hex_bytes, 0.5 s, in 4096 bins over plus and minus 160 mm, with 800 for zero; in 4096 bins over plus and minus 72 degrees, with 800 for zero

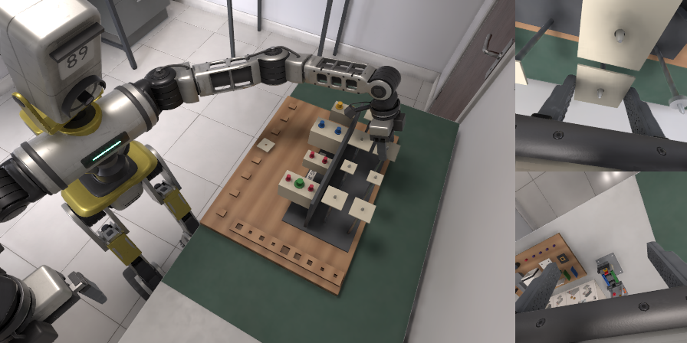R -279 507 66, 0 100 0, 67 0 74, 110. L 357 700 547, 31 94 -16, 47 0 88, 61. Base. Camera 877, 0 83 55, 100 0 0

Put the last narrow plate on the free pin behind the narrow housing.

8008008008008008000007E88027B58017FC80055A800800800
